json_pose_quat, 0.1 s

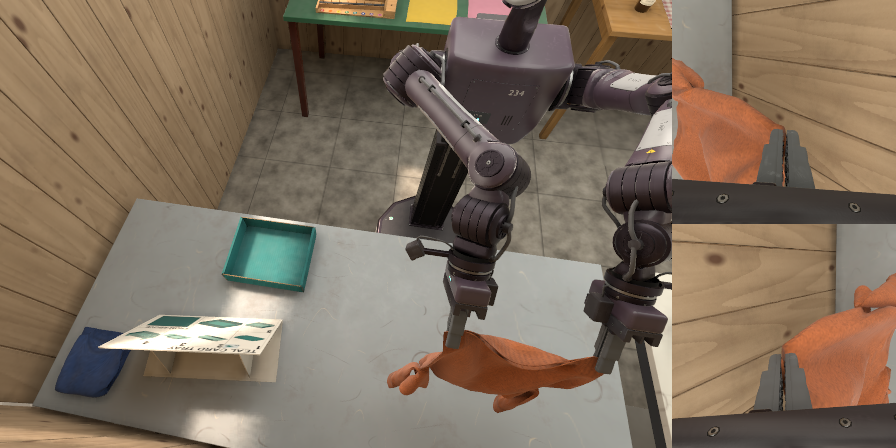R 771 -106 596, 70 0 -71, -71 -1 -70, 3. L 768 130 595, 70 1 -71, 71 1 70, 3. Base. Camera 924 -258 1231, -46 -11 -88, -18 98 -3
{"right": {"position": [0.771, -0.106, 0.596], "rotation": [0.268, -0.658, 0.651, -0.267], "gripper": 0.003}, "left": {"position": [0.768, 0.130, 0.595], "rotation": [0.267, 0.649, 0.658, 0.271], "gripper": 0.003}, "base": [0.000, 0.000, 0.000]}

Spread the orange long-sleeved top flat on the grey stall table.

{"right": {"position": [0.797, -0.105, 0.598], "rotation": [0.288, -0.649, 0.642, -0.289], "gripper": 0.000}, "left": {"position": [0.793, 0.130, 0.597], "rotation": [0.289, 0.640, 0.650, 0.292], "gripper": 0.000}}
